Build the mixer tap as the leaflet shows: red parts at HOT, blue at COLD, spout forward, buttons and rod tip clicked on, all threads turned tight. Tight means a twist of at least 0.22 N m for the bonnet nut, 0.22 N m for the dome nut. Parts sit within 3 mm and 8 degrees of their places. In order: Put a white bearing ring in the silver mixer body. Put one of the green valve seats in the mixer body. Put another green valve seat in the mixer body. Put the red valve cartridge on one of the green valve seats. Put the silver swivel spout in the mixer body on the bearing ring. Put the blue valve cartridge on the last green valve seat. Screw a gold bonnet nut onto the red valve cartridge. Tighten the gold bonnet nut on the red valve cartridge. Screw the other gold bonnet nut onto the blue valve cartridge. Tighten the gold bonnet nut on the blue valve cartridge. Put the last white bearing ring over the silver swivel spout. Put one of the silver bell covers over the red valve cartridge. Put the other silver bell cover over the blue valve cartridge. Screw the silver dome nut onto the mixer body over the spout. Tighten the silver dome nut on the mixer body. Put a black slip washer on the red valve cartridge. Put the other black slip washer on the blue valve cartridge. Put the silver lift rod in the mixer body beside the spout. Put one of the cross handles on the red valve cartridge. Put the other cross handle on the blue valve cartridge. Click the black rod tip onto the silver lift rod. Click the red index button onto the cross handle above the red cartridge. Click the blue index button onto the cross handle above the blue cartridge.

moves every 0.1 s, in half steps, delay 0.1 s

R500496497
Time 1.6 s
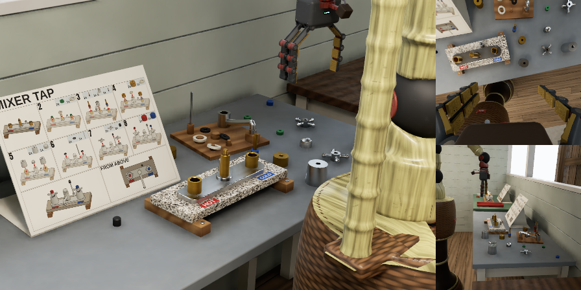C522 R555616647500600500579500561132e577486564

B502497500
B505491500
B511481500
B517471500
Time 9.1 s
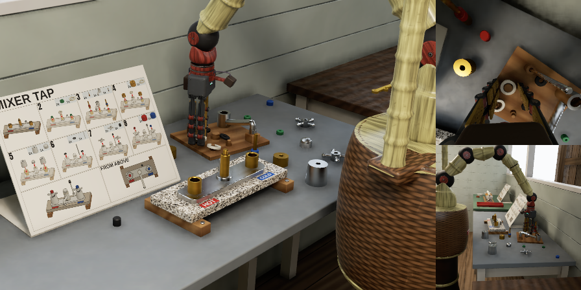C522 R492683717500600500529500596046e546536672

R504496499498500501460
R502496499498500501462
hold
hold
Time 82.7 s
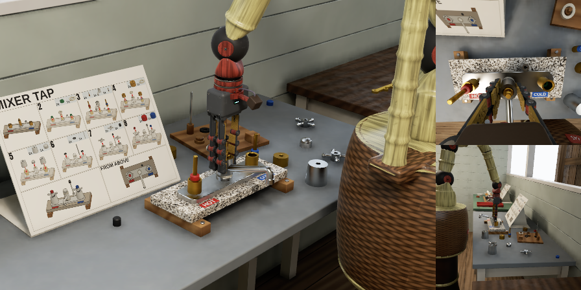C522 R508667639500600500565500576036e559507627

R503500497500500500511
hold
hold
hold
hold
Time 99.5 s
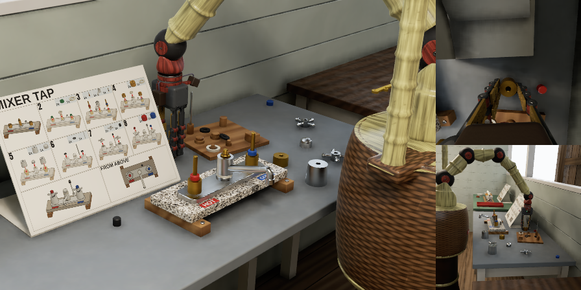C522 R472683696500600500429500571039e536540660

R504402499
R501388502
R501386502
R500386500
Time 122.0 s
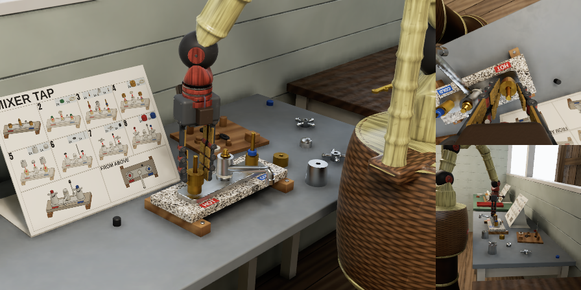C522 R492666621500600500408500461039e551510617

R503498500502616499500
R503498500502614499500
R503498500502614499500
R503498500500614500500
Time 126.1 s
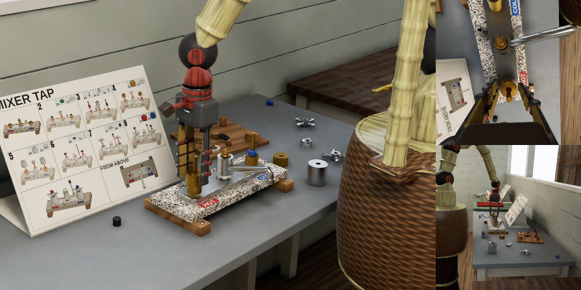C522 R491666621500600500574500432048e551511617

R503496500498386501500
R503496500498386501500
R503496500500386500500
R503498500500386500500
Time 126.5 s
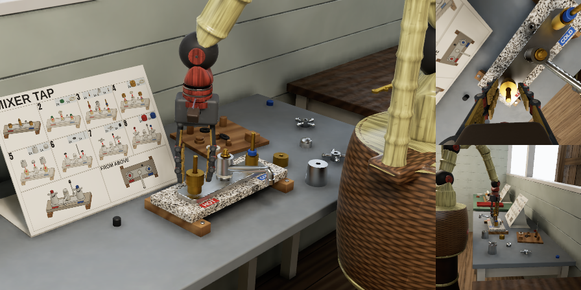C522 R492666621500600500600500508048e551511617

R502496499500386500500
R503498500500386500500
R503496500500386500500
R503496500500386500500
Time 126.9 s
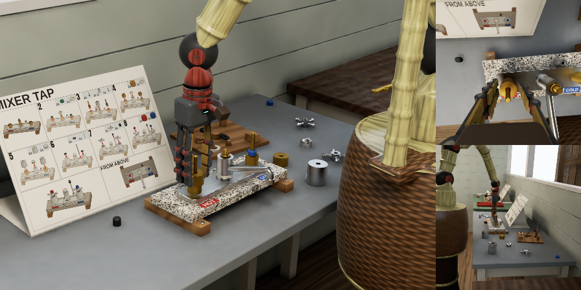C522 R492666621500600500563500578048e551511617

R503496500500386500500
R503496500500386500500
R503496500500388500500
R502496499500388500500
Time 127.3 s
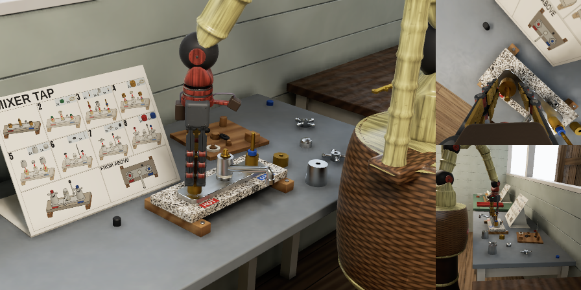C522 R492666621500600500486500599048e551511617

R502498499500386500500
R503498500499386498500
R503496500499386498500
R503496500498386501500
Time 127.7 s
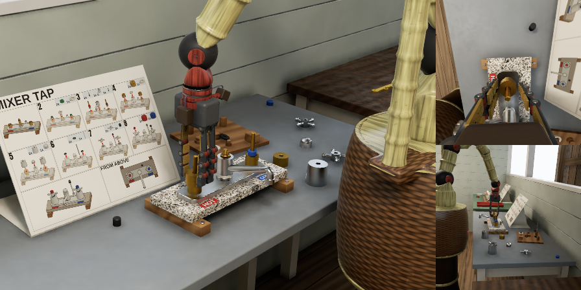C522 R492666621500600500419500558048e550511617

R504496499498386501500
R504496499500386500500
R502496499500386500500
R502498499498386501500
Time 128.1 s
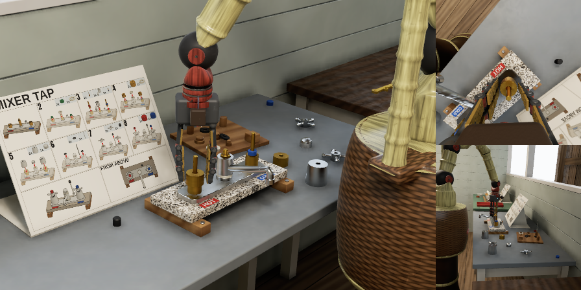C522 R492666621500600500402500480048e551511617

R503498500498386501500
R503496500500386500500
R503496500500394500500
R503496500500432500500
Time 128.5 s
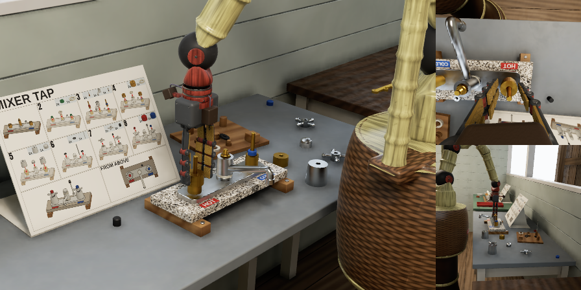C522 R491666621500600500447500415048e550511617

hold
R504496499500496500500
hold
hold
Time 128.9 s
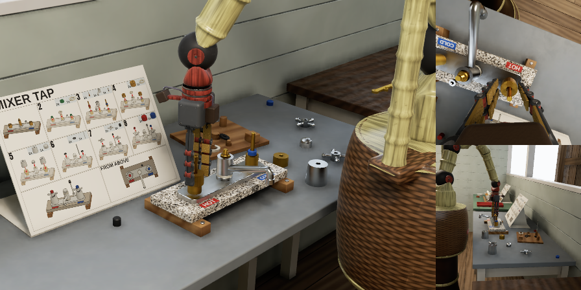C522 R492666621501600500466500406048e550511617

R502496499498500501460
R502496499498500501460
R503496500500500500460
hold
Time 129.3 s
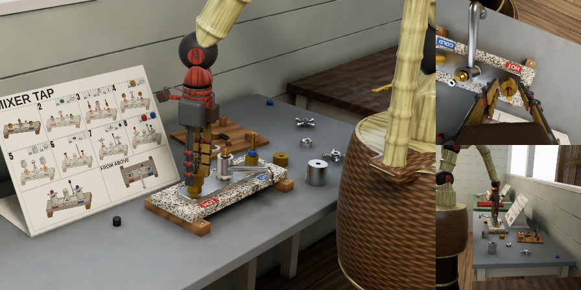C522 R492666621500600499466499406048e551511617

hold
R503498500500500500460
R503498500501500502460
R503498503501500502490
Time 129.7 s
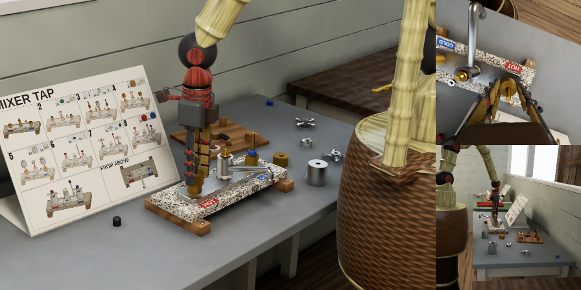C522 R492666621500600500466500406040e550511617

R503498503500500500490
R503498503500500500490
hold
hold
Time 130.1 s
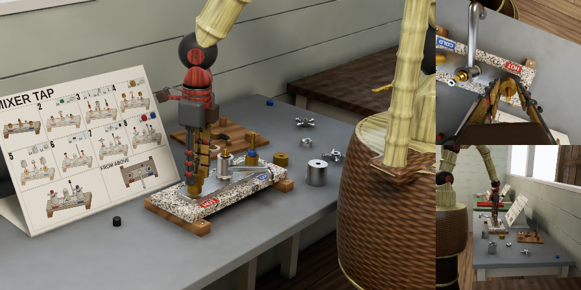C522 R492666621500600500466500406039e550511617

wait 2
R503498503500542500500
R503498503500586500500
R503498503501606502500
R504498502501606502500
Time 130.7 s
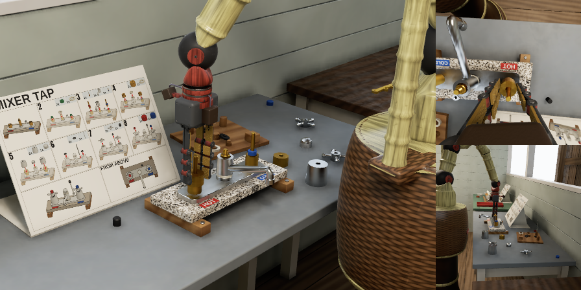C522 R492666621500600499433500425039e550511617

R504498502502608499500
R504498502502608499500
R504498502502608499500
R504498502502608499500
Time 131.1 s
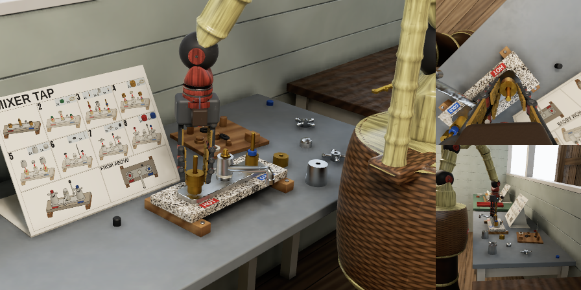C522 R492666621500600499400500492039e551511617

R504498502502608499500
R501498502502606499500
R501498502502606499500
R501496502502608499500
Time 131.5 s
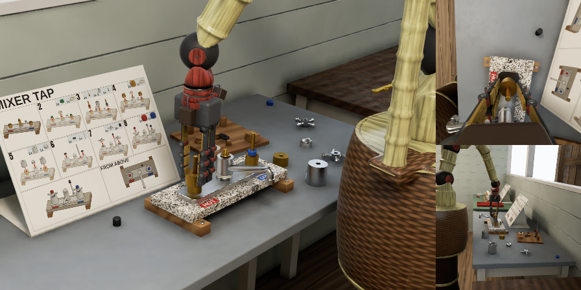C522 R492666621499600500422500562039e551511617

R501496502500608500500
R501496502500608500500
R501496502500608500500
R501496502500608500500
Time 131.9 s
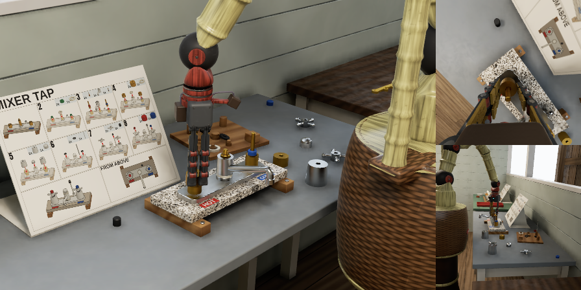C522 R492667621500600500487500599039e551511617

R501496502500608500500
R501496502500608500500
R501496502502608499500
R501496502502608499500
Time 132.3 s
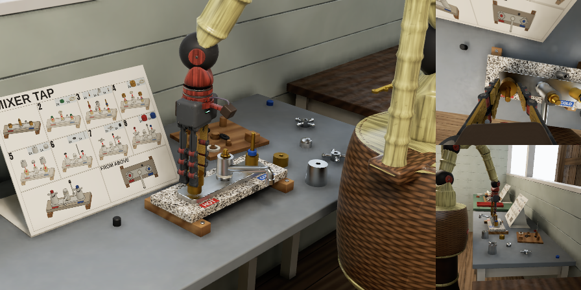C522 R492667621500600500558500581039e551511617

R500496503503610500500
R503498503503604500500
R501498502503568500500
R503496503
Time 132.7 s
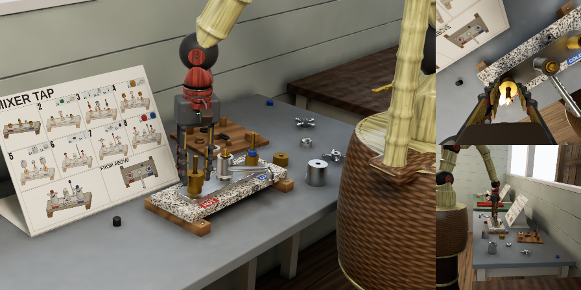C522 R492667621500600500597500524039e550511617

R503496500500508500500
hold
hold
R503496500500504500511
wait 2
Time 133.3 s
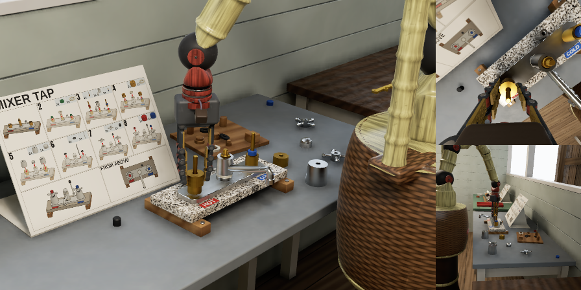C522 R492667621500600500598500519039e550511617

hold
hold
hold
hold
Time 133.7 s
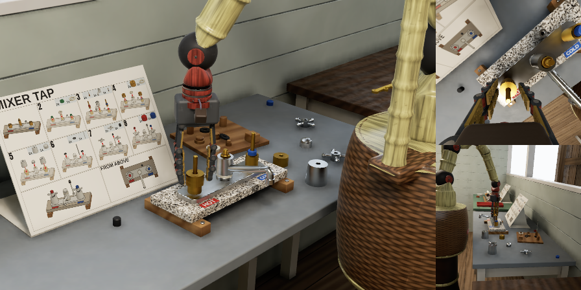C522 R492667621501600500598500518050e550511617

hold
R503474500501500502504
R503448500
R502418499
R505404503500498500500
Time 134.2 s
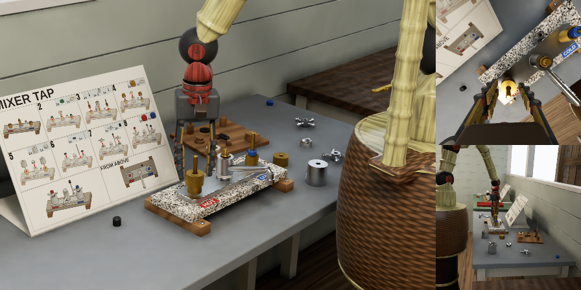C522 R492662621500600500598500518050e553508617

R517408520499492498500
R530428538499484498500
R538458551499474498500
R540482553502466499500
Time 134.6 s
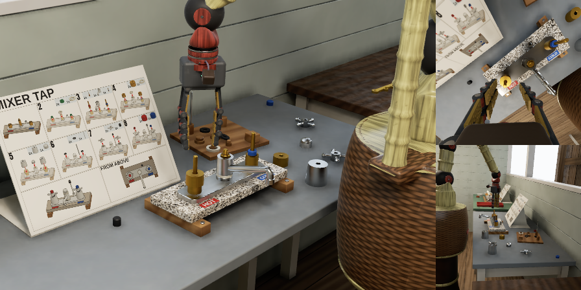C522 R495645625499600500597501523054e565498618

R540496547502462499500
R536496543502460499500
R534496540502462499500
R532496538500462500500
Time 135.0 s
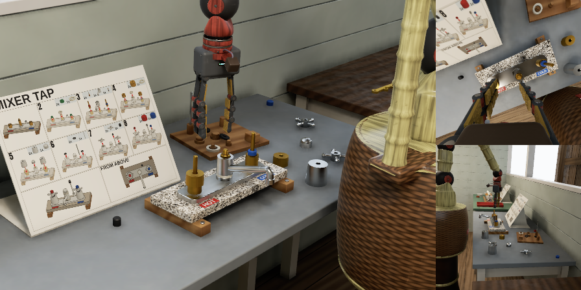C522 R502643635500600500588500547054e571496622

R531498537500462500500
R530498535500462500500
R527496535502462499500
R529496534502460499500
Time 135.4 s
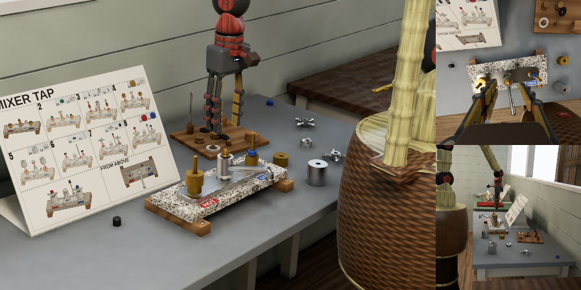C522 R507643642500600500574501567054e574495625

R527496532500460500500
R527496532500462500500
R526496530500462500500
R526498530503462500500
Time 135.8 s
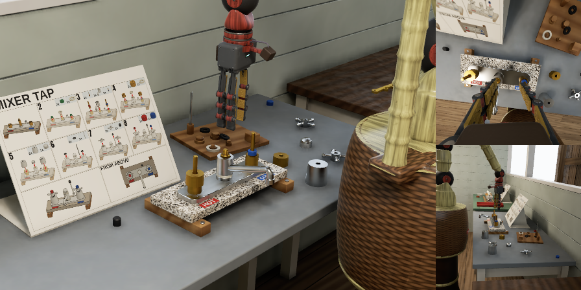C522 R513643649500600499549501587054e577494627

R526498530503462500500
R526496530500462500500
R526496530500462500500
R526496530500462500500
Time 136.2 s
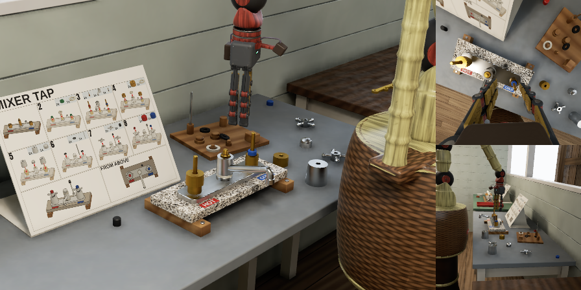C522 R518643656500600500524500597054e579493629

R526498530502462499500
R526496530502462499500
R526498530500460500500
R527496529500462500500
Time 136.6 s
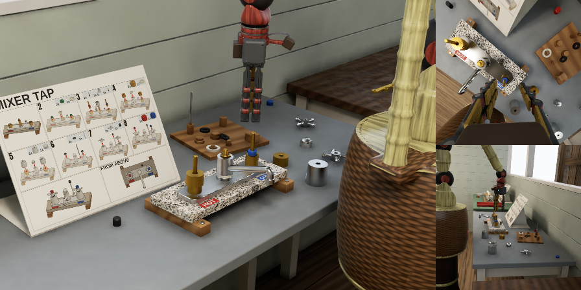C522 R523643662500600500496500600054e581493632

R529498531500462500500
R527496532501462502500
R526496533501462502500
R527496535502462499500
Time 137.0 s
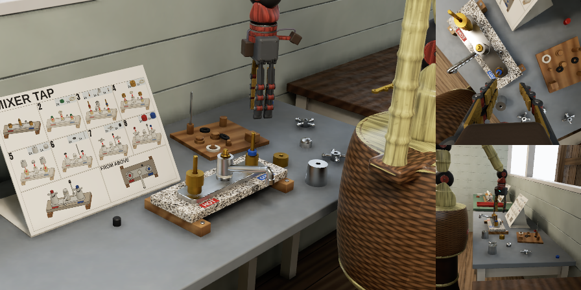C522 R528643669500600499469501595054e584493634

R530498535502462499500
R531498537500460500500
R532496538500462500500
R534496540501462502500
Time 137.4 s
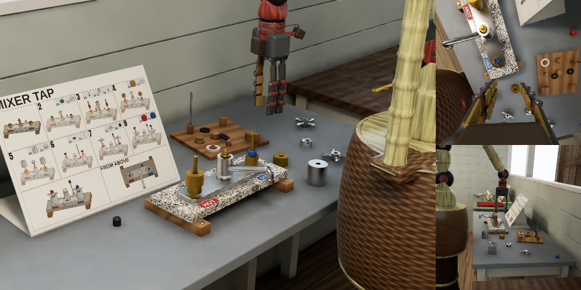C522 R533643676500600499443501582054e586493637

R535498544503462500500
R539502546502462499500
R541516552502466499500
R540538550500472500500
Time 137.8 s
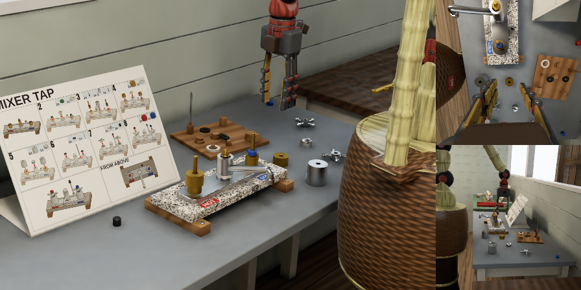C522 R540643685500600500423500564054e588493640

R530572535500484500500
R516596515
R507604502
R503598497503500500500
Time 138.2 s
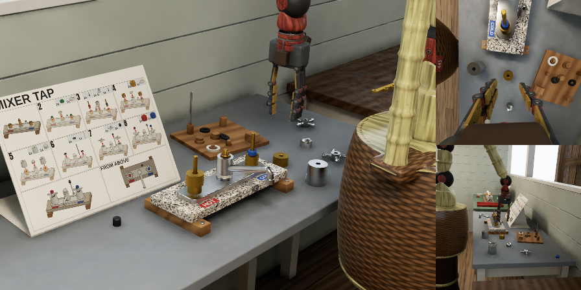C522 R546657693500600499415500553054e583500651

R503580495
R503560495
R502538499
R503522497
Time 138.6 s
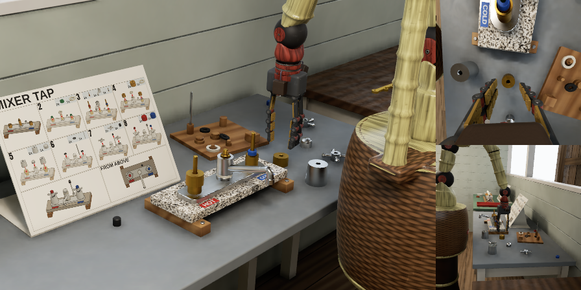C522 R546673693500600499415500553054e576510660

R503508500
hold
hold
hold
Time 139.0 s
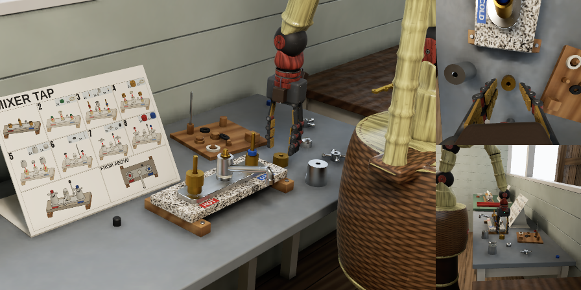C522 R546678693500600500415500553054e574513661

R503512500
R503526500
R503532500
R503526500
R504518499
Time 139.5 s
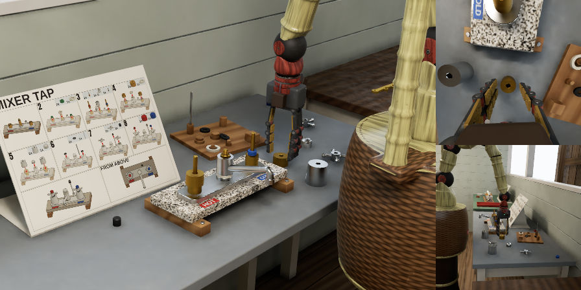C522 R546682693500600500415500553054e572516664

R504512499
hold
hold
hold
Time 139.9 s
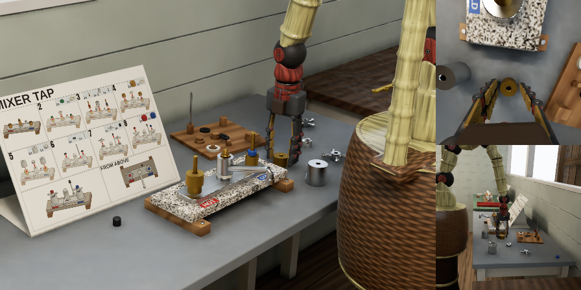C522 R546686693500600500415500553054e571519665

hold
R502498499500500500460
R502498499500500500460
R503498500500500500460
R503496500
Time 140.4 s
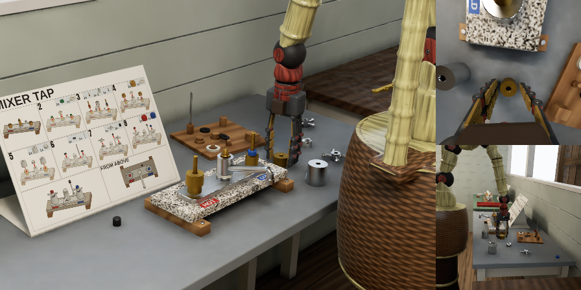C522 R546686693500600500415500553053e571519665

R503496500500500500460
R503496500500500500460
R503498500500500500490
R502496499500500500490
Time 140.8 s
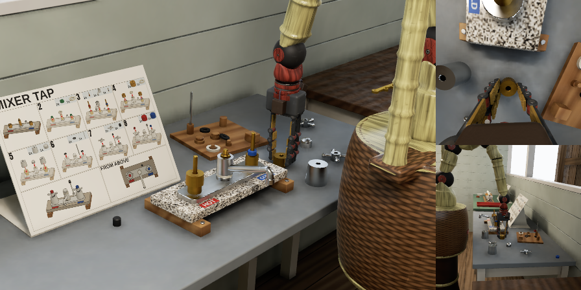C522 R546686693500600500415500553040e571519665

R502496499500500500490
hold
hold
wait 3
R503476500
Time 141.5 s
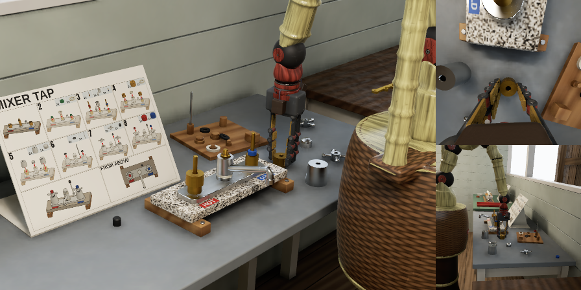C522 R546686693500600500415500553039e571519665

R503450500
R501418502
R502400499
R500386497
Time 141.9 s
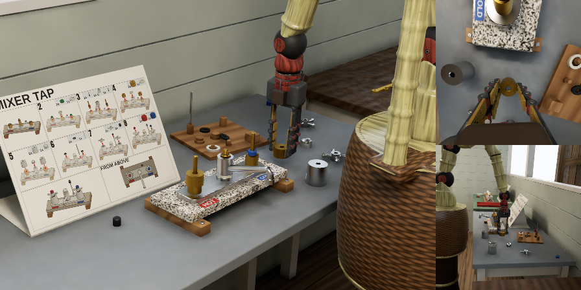C522 R546677693500600500415500553039e575512661

R498384494
R490388482
R480396467
R468414443
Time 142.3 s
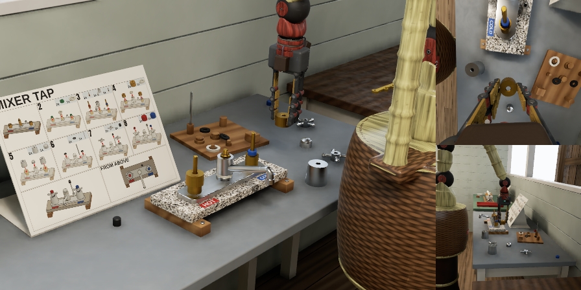C522 R545654691500600501415499553039e585498648

R458436426
R449464412498498501500
R445484405
R446500409
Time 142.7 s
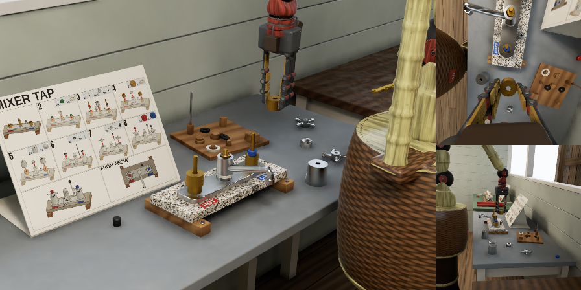C522 R537641677500600501415500553039e589491635

R453508420
R465520438
R477524457
R491522477
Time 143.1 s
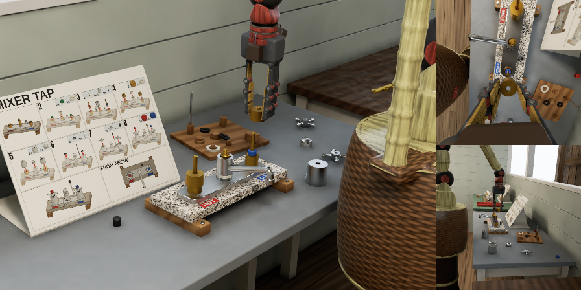C522 R527643661500600501415500552039e584492630

R499516493
R503508500
hold
hold
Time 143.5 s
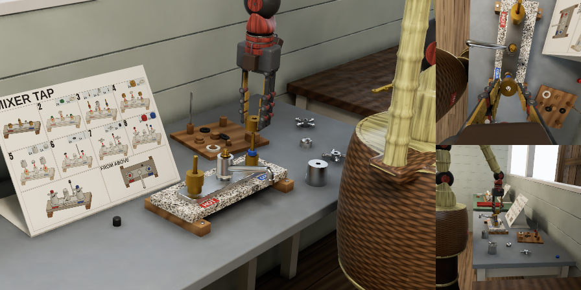C522 R525647658500600500415500552039e581494631

R503496497
hold
hold
hold
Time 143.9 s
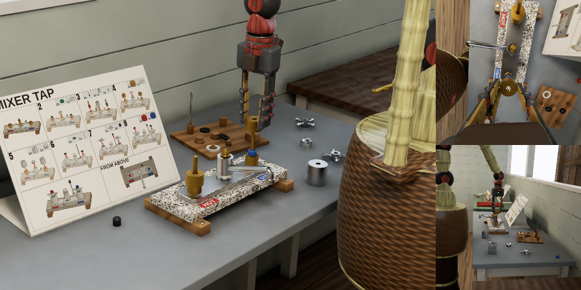C522 R525647658500600500415500552039e581494631

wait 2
R504508502
R504522502
R504530502
R503526500
R503520500
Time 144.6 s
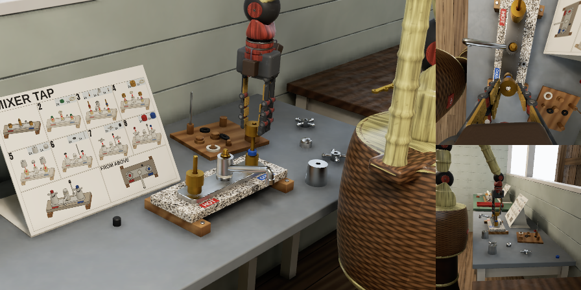C522 R525651658500600500415500552039e578496632

R503512500
R504510499500500500500
R504510499
R502506499
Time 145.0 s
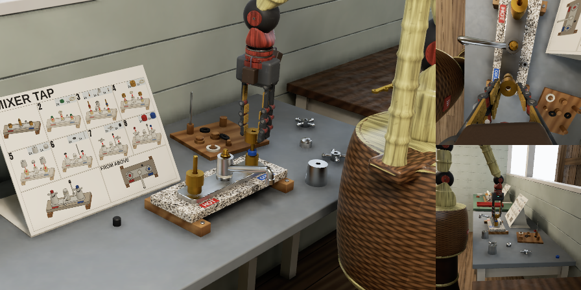C522 R525655658500600500415500552039e575498634

hold
R503496500
hold
hold
